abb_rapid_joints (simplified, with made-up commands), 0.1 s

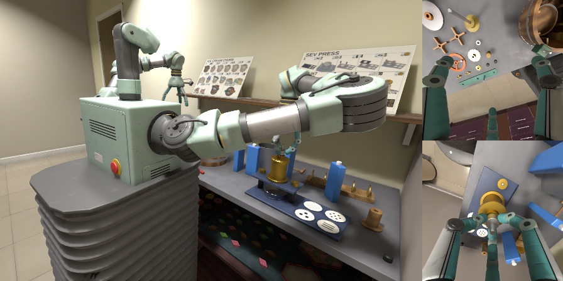R joints 137 67 -118 116 -109 120 -161, 377 -365 995, 0 0 -100, 97 -24 0, 22, tips 0 -19 147, 17 10 147, -16 9 147. L joints 133 42 -114 80 -105 126 -100, 502 308 1094, 0 0 -100, 0 -100 0, 142, tips 0 82 147, 71 -41 147, -71 -41 147. Torso joints 249. Base. Camera -304 -548 1213, 77 57 -28, 60 -80 4
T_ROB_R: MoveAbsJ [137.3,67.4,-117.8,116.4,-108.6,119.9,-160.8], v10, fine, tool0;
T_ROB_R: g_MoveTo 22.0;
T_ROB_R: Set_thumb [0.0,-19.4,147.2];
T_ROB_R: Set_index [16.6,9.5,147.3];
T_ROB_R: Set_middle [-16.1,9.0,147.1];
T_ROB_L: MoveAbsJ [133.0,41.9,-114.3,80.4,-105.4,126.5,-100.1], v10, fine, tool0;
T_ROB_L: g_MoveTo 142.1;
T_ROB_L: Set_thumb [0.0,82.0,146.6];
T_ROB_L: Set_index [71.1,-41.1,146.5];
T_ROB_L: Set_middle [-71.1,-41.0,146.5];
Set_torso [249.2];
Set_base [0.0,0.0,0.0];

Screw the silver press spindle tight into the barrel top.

T_ROB_R: MoveAbsJ [136.8,67.4,-117.5,116.2,-108.8,119.9,-156.9], v20, fine, tool0;
T_ROB_R: g_MoveTo 5.9;
T_ROB_R: Set_thumb [0.0,-8.4,142.2];
T_ROB_R: Set_index [4.0,2.7,141.4];
T_ROB_R: Set_middle [-6.2,3.0,141.5];
